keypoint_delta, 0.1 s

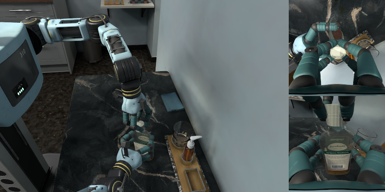R 7 601 443, 40 14 90, 91 -17 -38, 65, tips 18 -39 131, 19 42 131, -19 42 131, -19 -39 131. L -4 532 453, 17 97 -14, 61 1 79, 0, tips 20 8 128, 19 -6 130, -19 -11 129, -19 16 130. Base. Camera 717, 2 65 76, 100 -3 0

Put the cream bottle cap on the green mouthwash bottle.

R514497496485503496463509522t500524496i500461490m500461490r500536490 L504500503501499488487504508t499486492i500527481m500524486r500471484 B500500500
